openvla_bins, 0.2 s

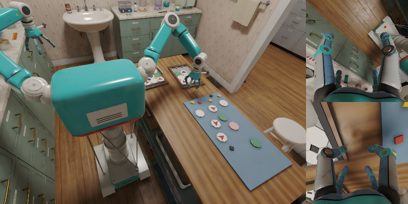R 289 -128 1083, -6 67 74, -60 56 -57, 66, tips 0 -39 123, 40 0 123, 0 40 123, -40 0 123. L -722 -352 935, -6 68 73, 91 -26 31, 126, tips 0 73 123, 73 0 123, 0 -73 123, -73 0 123. Base. Camera 768, 6 -67 -74

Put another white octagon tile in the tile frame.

133 155 103 128 132 132 133 128 128 128 128 128 128 128 128 128 128 128 128 128 128 128 128 128 128 255 128 128 128 128 128 128 128 128 128 128 128 128 128 128 128
